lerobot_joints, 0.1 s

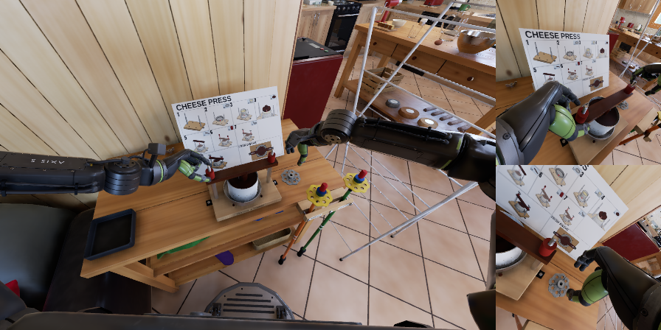R joints 88 46 -96 103 61 -55 45, 541 -149 152, 0 -2 -100, 93 37 -1, 47, tips 15 16 124, 24 78 125, 7 78 126, -10 40 66, -21 39 60. L joints -62 119 34 128 3 -21 154, 443 139 176, 7 -73 -68, -99 -11 2, 26, tips 16 -18 124, 15 -74 125, 7 -43 66, -10 -41 59, -22 -40 54. Torso joints 437. Base. Head 2 49. Camera 101 3 603, 66 2 -75, 3 -100 0
{"right_j1.pos": 88.1, "right_j2.pos": 45.9, "right_j3.pos": -96.1, "right_j4.pos": 103.4, "right_j5.pos": 60.5, "right_j6.pos": -55.4, "right_j7.pos": 45.3, "right_grip.pos": 49, "right_thumb_x.pos": 15.4, "right_thumb_y.pos": 15.8, "right_thumb_z.pos": 124.4, "right_index_x.pos": 23.9, "right_index_y.pos": 77.7, "right_index_z.pos": 125.1, "right_middle_x.pos": 6.8, "right_middle_y.pos": 77.7, "right_middle_z.pos": 125.5, "right_ring_x.pos": -9.7, "right_ring_y.pos": 40.3, "right_ring_z.pos": 66.1, "right_little_x.pos": -21.3, "right_little_y.pos": 38.6, "right_little_z.pos": 60.0, "left_j1.pos": -61.7, "left_j2.pos": 119.4, "left_j3.pos": 34.3, "left_j4.pos": 128.2, "left_j5.pos": 2.6, "left_j6.pos": -21.2, "left_j7.pos": 154.3, "left_grip.pos": 27, "left_thumb_x.pos": 15.6, "left_thumb_y.pos": -17.8, "left_thumb_z.pos": 124.2, "left_index_x.pos": 15.3, "left_index_y.pos": -74.4, "left_index_z.pos": 125.3, "left_middle_x.pos": 6.7, "left_middle_y.pos": -43.1, "left_middle_z.pos": 66.4, "left_ring_x.pos": -9.9, "left_ring_y.pos": -40.5, "left_ring_z.pos": 59.4, "left_little_x.pos": -21.7, "left_little_y.pos": -40.1, "left_little_z.pos": 54.1, "t1.pos": 437.2, "forward.pos": 0.0, "left.pos": 0.0, "turn_left.pos": 0.0, "pan.pos": 1.9, "tilt.pos": 48.8}

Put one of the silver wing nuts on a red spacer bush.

{"right_j1.pos": 88.1, "right_j2.pos": 45.9, "right_j3.pos": -96.1, "right_j4.pos": 103.4, "right_j5.pos": 60.5, "right_j6.pos": -55.4, "right_j7.pos": 45.3, "right_grip.pos": 49, "right_thumb_x.pos": 15.4, "right_thumb_y.pos": 15.8, "right_thumb_z.pos": 124.5, "right_index_x.pos": 24.0, "right_index_y.pos": 78.0, "right_index_z.pos": 125.4, "right_middle_x.pos": 6.8, "right_middle_y.pos": 77.6, "right_middle_z.pos": 125.6, "right_ring_x.pos": -9.7, "right_ring_y.pos": 40.4, "right_ring_z.pos": 66.2, "right_little_x.pos": -21.1, "right_little_y.pos": 38.6, "right_little_z.pos": 60.0, "left_j1.pos": -56.3, "left_j2.pos": 120.1, "left_j3.pos": 31.6, "left_j4.pos": 129.4, "left_j5.pos": 6.4, "left_j6.pos": -20.5, "left_j7.pos": 153.3, "left_grip.pos": 25, "left_thumb_x.pos": 15.2, "left_thumb_y.pos": -19.5, "left_thumb_z.pos": 124.1, "left_index_x.pos": 15.0, "left_index_y.pos": -74.5, "left_index_z.pos": 125.6, "left_middle_x.pos": 6.7, "left_middle_y.pos": -42.7, "left_middle_z.pos": 72.2, "left_ring_x.pos": -9.9, "left_ring_y.pos": -41.5, "left_ring_z.pos": 63.4, "left_little_x.pos": -20.9, "left_little_y.pos": -38.9, "left_little_z.pos": 57.9, "t1.pos": 437.2, "forward.pos": 0.0, "left.pos": -0.2, "turn_left.pos": 0.0, "pan.pos": 1.8, "tilt.pos": 48.8}
